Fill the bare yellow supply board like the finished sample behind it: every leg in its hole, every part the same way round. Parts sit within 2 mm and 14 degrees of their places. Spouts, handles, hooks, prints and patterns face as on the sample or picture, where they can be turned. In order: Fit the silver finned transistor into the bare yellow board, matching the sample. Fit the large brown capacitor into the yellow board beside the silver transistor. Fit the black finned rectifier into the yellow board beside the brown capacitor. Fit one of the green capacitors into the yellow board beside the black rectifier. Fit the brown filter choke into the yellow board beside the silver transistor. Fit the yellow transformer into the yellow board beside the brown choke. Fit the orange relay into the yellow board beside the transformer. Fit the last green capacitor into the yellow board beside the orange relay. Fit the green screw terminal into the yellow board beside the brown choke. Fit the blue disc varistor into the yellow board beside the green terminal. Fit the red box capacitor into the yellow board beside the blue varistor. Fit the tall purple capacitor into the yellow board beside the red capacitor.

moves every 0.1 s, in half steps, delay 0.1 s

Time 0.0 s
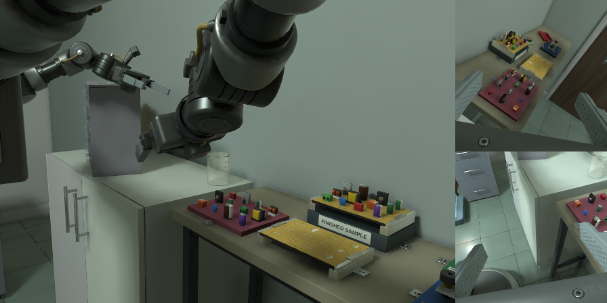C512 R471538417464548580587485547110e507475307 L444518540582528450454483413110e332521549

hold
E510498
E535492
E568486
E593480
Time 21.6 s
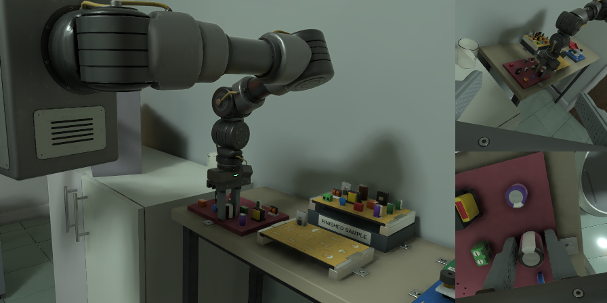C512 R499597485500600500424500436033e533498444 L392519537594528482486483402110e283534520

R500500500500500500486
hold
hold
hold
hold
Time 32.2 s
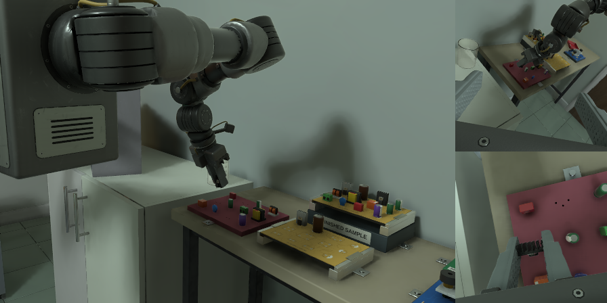C512 R494581516534589529564500424026e511489465 L392519537594528482486483403110e283534520

R582452420e574438423
R593472407e586464407
R599488404
R596492405
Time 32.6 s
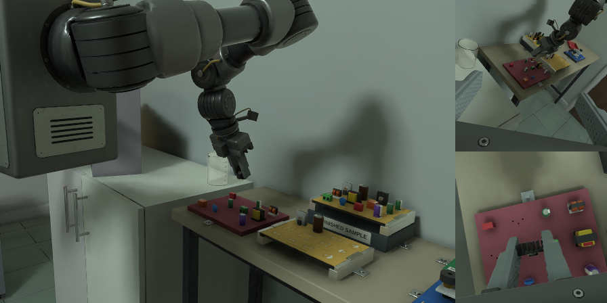C512 R511572499534589529564500424026e524476451 L393519537594528482486483403110e283534519

R596494405
R594498404
R594502404
R596506405
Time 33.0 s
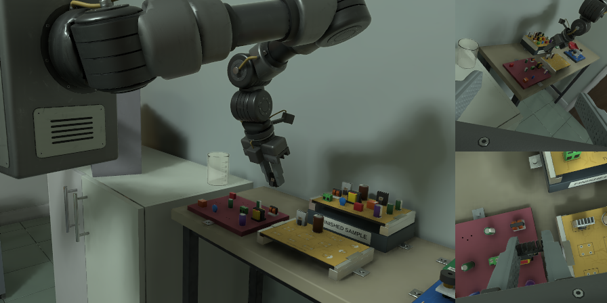C512 R531572479534589529564500423026e541476426 L392519537594528482486483403110e283534520

R598508406
R595514406
R590522408
R585534415
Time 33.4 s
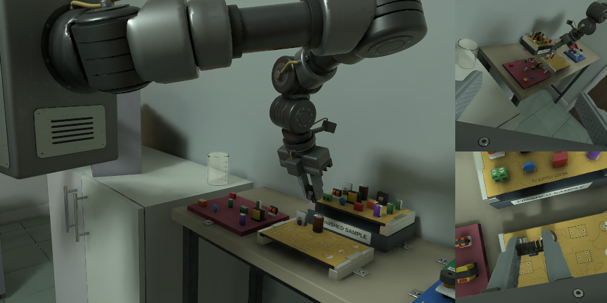C512 R550574460534590529564500423026e550482395 L393518537594528482486483402110e283534520

R559552440
R530566470e501556462
R510560494
R502544501
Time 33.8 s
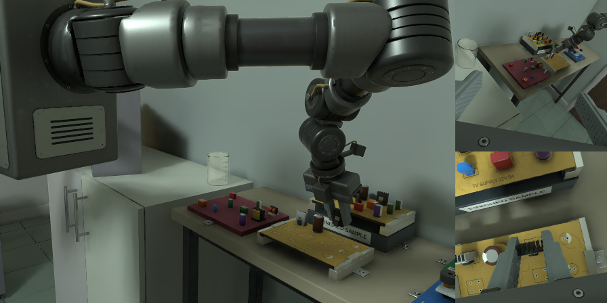C512 R561585449534590529564500423026e551492376 L393518536594528482486483402110e283534520

R496522503
hold
hold
R500498500
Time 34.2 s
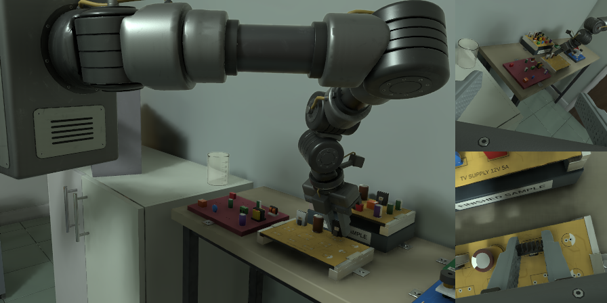C512 R561589449534589529564500423026e551496377 L393518537594528482486483402110e283534520

hold
hold
R500502500
R502504501
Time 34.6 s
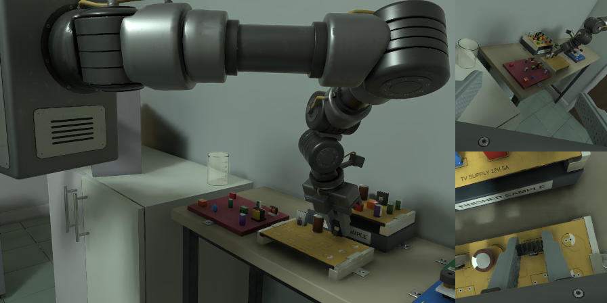C512 R561589450534589529564500423026e551496377 L393519537594528482486483402110e283534520

R502506501
R500506500
R498508499
R498510499
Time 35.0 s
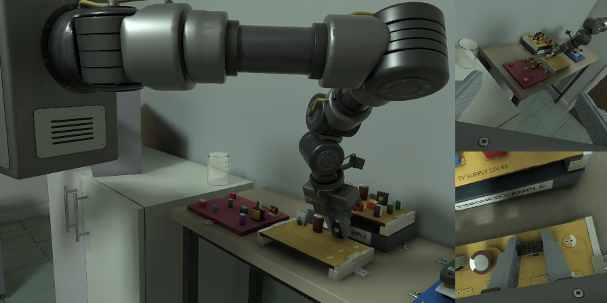C512 R561591450534589529564500423026e551497377 L393519537594528482486483402110e283534520

R500508500
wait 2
R500502500500500500510
R500502500500500500507
hold
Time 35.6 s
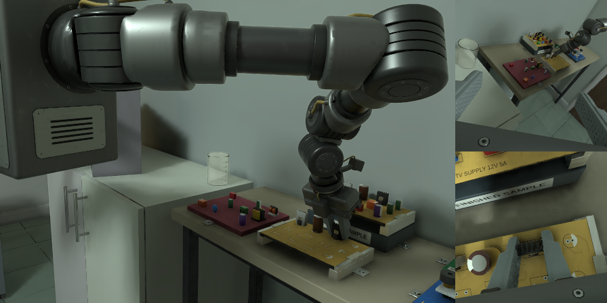C512 R561592450534589529564500423026e551497377 L392519537594528482486483402110e283534520

hold
hold
hold
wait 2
R500484500
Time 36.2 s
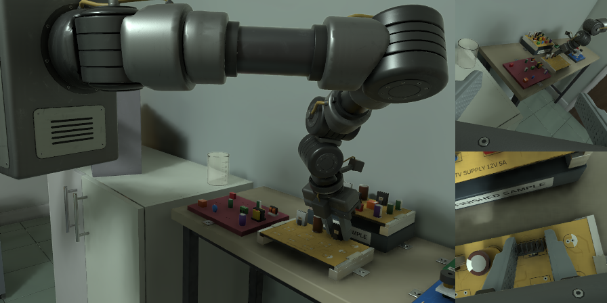C512 R561592450534589529564500423033e551498377 L393519537594528482486483402110e283534520

R500466500
R496444504
R488436514
R468442542
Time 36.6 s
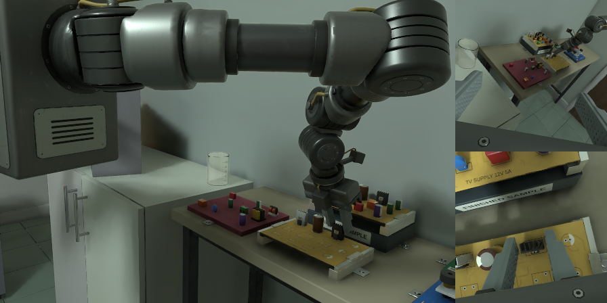C512 R561586450534589529564500423033e551495376 L393518537594528482486483402110e283534520

R448458575e503464597
R433474594e498466631
R430484601e489474640
R426494600e479484637
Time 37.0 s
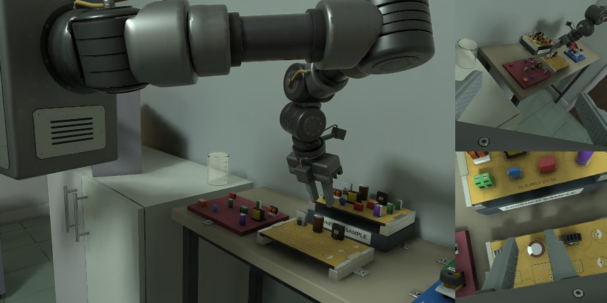C512 R551576463534589529564500423033e551488393 L393518537594528482486483402110e283534520

R426498600e469486634
R427502598
R426506600
R427516598
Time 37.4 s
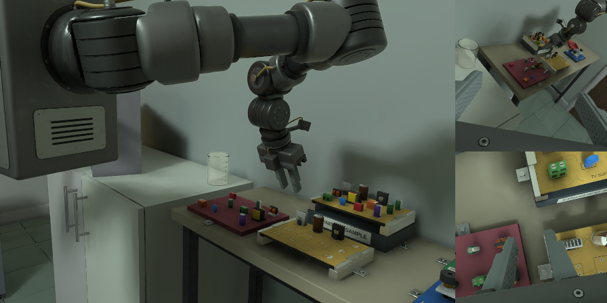C512 R537575483534589529564500423033e545485420 L393518537594528482486483402110e283534520

R433526590
R452542566
R470556539
R488558516e485540526
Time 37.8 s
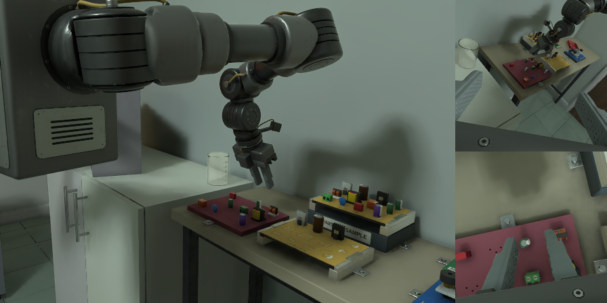C512 R524579500534590528564500423033e535490442 L392519537594528482486483402110e283534520

R498550504e495532511
R503540499e501528503
R501532498e500522500
R500524500
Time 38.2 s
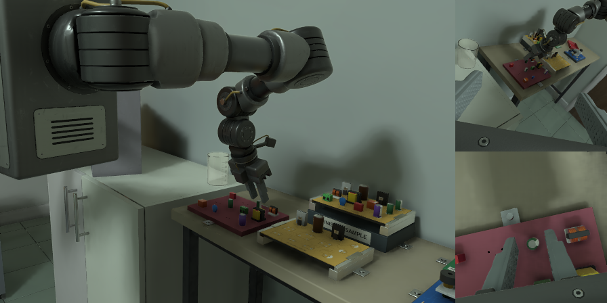C512 R522591504534590528564500423033e532497445 L393518537594528482486483402110e283534520

R498518499
R501512498
hold
hold
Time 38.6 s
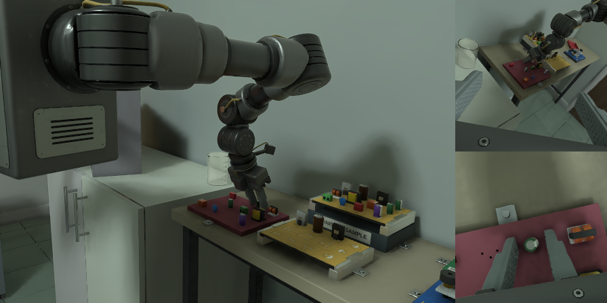C512 R521596504534589529564500423033e532500445 L392519537594528482486483402110e283534520

hold
R498498499500500500477
hold
hold
hold
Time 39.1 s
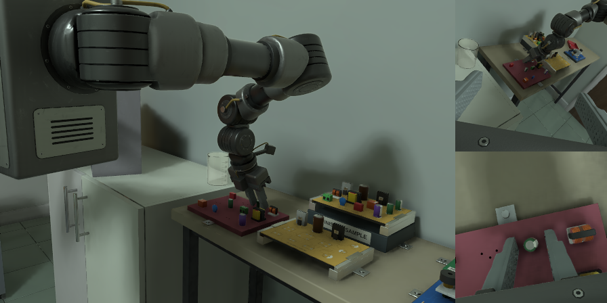C512 R521595504534589529564500423026e532500445 L392519537594528482486483402110e283534520

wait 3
R500500500500500500496
hold
hold
R500482500
R500462500
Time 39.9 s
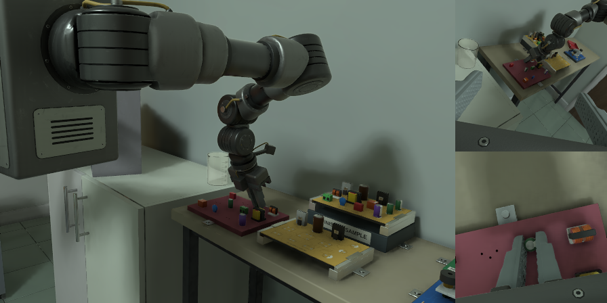C512 R521595504534589529564500423013e532500445 L393519537594528482486483402110e283534520

R500436500
R504422493
R522418469
R545428440
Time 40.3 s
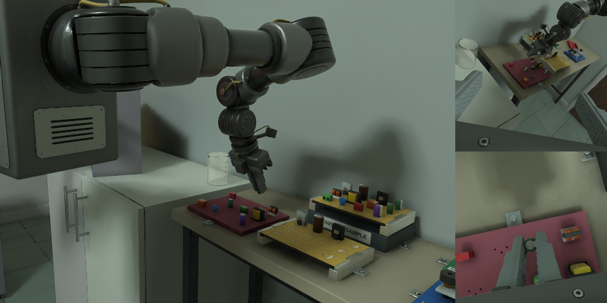C512 R522584503534589529564500423013e533492444 L393519537594528482486483403110e283534520

R563450413500500500500e551458400
R575472399e554474382
R578486391e552492367
R578494391e544504361
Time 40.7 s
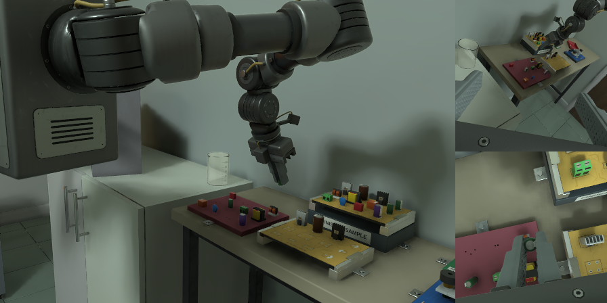C512 R535572485534589529564500423013e543483425 L393519537594528481486483403110e283534520

R575498392e534508354
R577502393
R577508393
R578514391
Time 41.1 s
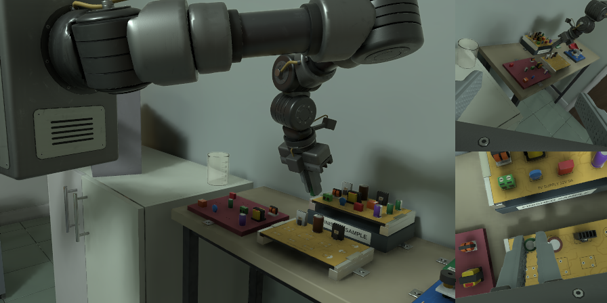C512 R551572463534589529564500424013e550485395 L392519537594528481486483403110e283534520

R573524398
R566536408e485530390
R544554437
R521564470
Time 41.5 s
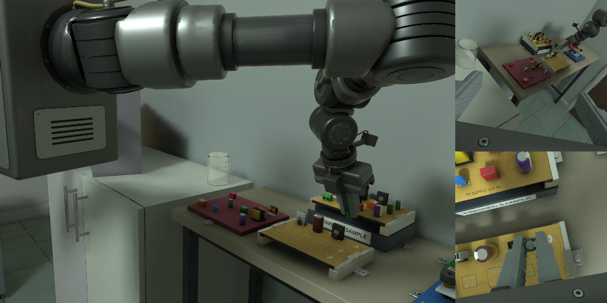C512 R564577444534589529564500423013e549492368 L393518537594528482486483402110e283534520

R506558492
R503544499
R499522502
hold
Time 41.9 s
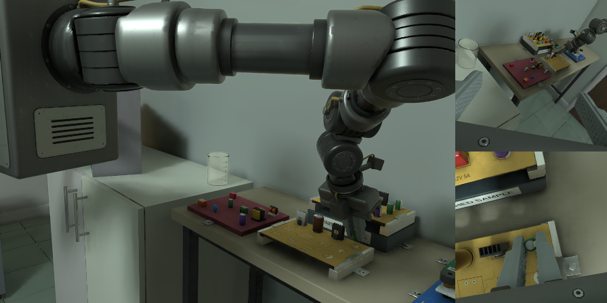C512 R567589440534589529564500423013e549497365 L393519537594528482486483403110e283534520

hold
hold
hold
R500500500
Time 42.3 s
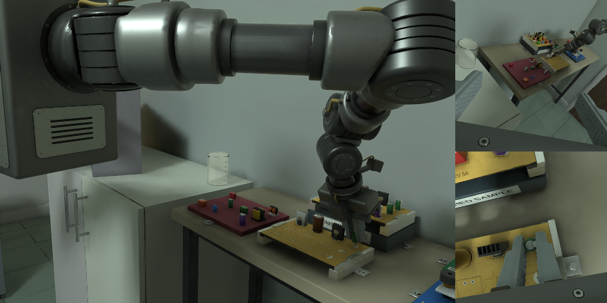C512 R567589440534589529564500423013e549497365 L393518537594528482486483402110e283534520

hold
R500502500
R500506500
R500506500
R500506500
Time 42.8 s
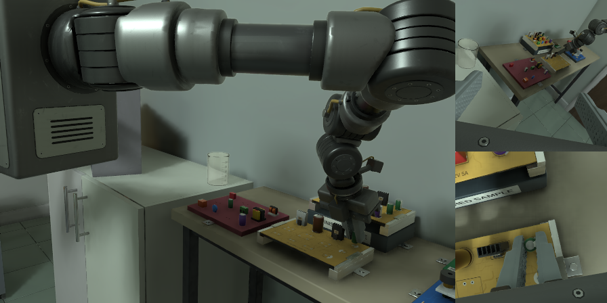C512 R567590440534589529564500423013e549497366 L393518537594528482486483402110e283534520

R500508500
R498510499
R500508500
hold
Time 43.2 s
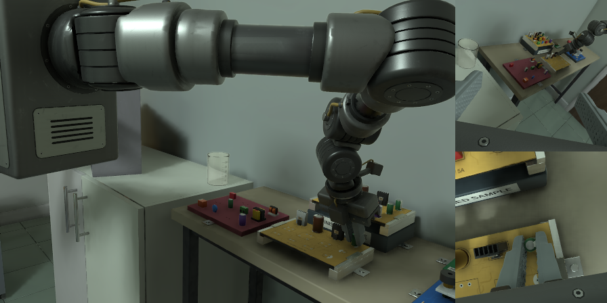C512 R567591440534589529564500423013e549498366 L392518537594528482486483402110e283534520

hold
R500502500500500500510
R500502500500500500507
hold
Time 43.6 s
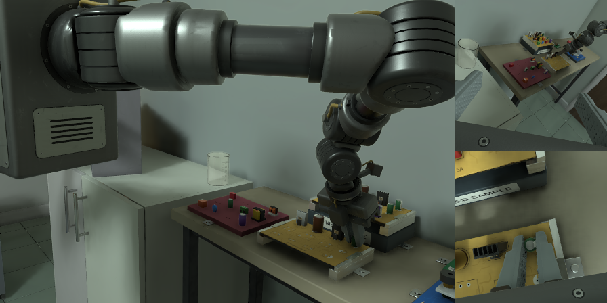C512 R567592440535589529564500423015e549498366 L392519537594528482486483402110e283534520

hold
hold
hold
R500484500500500500506
R500466500
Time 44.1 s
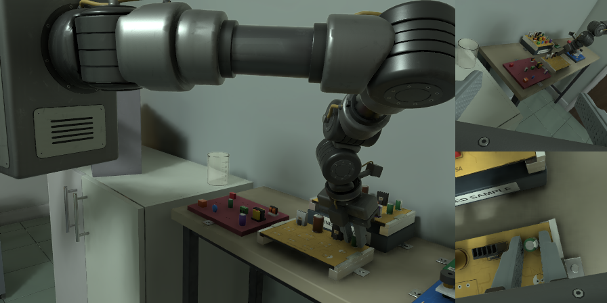C512 R567592440535589529564500423020e549498366 L393519537594528482486483402110e283534520

R496446503
R490436511
R471442541e508466542
R450458574
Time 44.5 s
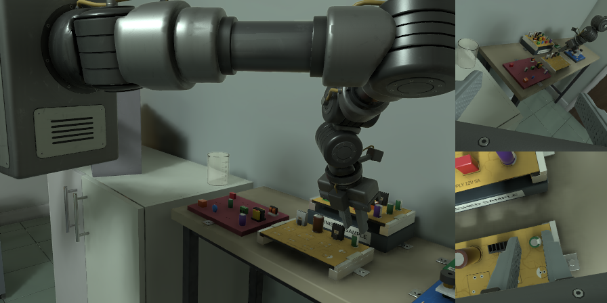C512 R566582441535589529564500423026e548495365 L393518537594528482486483402110e283534520

R437474596
R432486602
R431494600e499478633
R432496598e489480635
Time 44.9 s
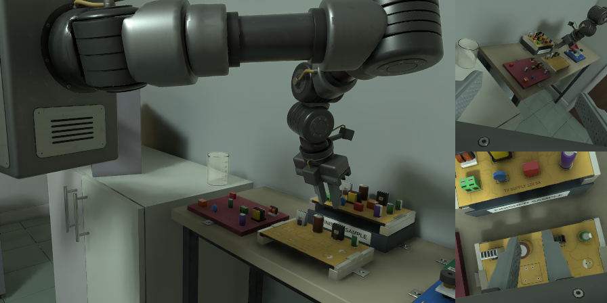C512 R555576459535589529564500423026e551489386 L393519537594528482486483402110e283534519

R430502597e479486637
R432508598499500502500e470496633
R433516596e464504623
R439524588e461516610
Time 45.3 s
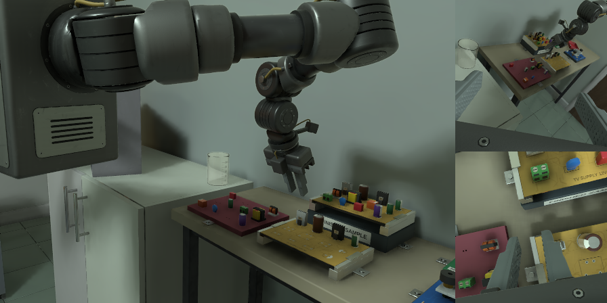C512 R540576479534589529564500423026e547486414 L393518537594528482486483402110e283534520

R456538563e469528581
R473550536e480536550
R489550513
R499536502
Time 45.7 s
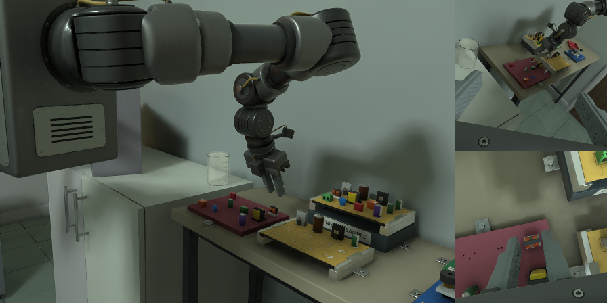C512 R531582492534590528564500423026e541491432 L392519537594528482486483402110e283534519

R503520499
hold
hold
hold
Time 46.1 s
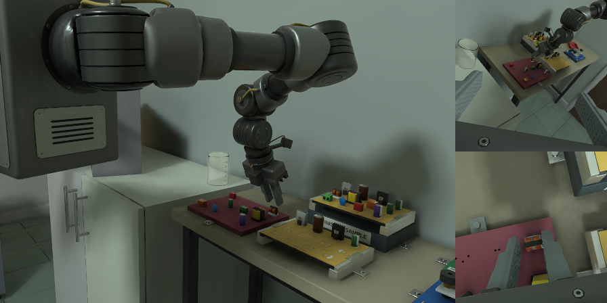C512 R530589493534590528564500423026e540495433 L393518537594528482486483402110e283534520

hold
R501500498500500500504
hold
hold
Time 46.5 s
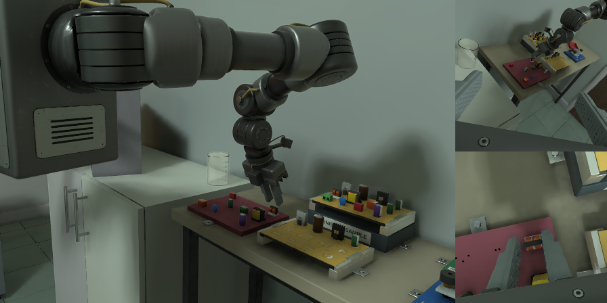C512 R530589493534590529564500423029e540495433 L393519537594528482486483402110e283534520

hold
R500504500
R500514500
R500522500
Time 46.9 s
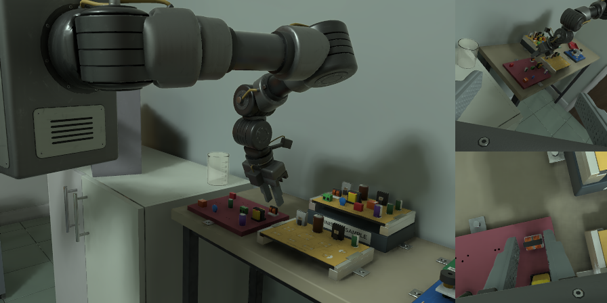C512 R530589493534590529564500423030e540495433 L392519537594528482486483402110e283534520

R500526500
R500524500
R498520499
R500512500
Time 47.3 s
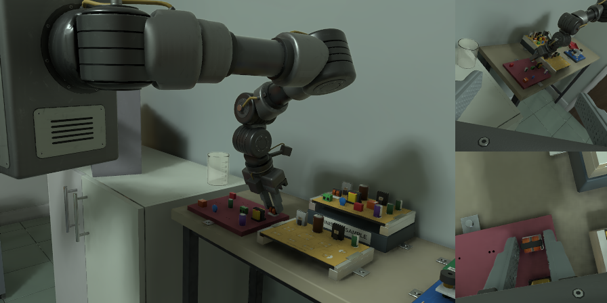C512 R530594493534590528564500423030e540499433 L393519537594528482486483402110e283534520

R500506500
hold
R500500500
hold
R500498500500500500489
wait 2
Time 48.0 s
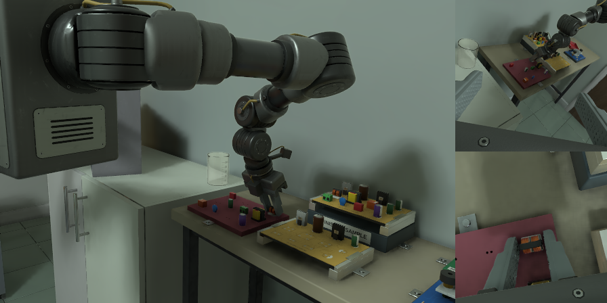C512 R530596493534590528564500423030e540500433 L393519537594528482486483402110e283534520

R500500500
hold
hold
R500500500500500500495
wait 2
R500484500
R500466500
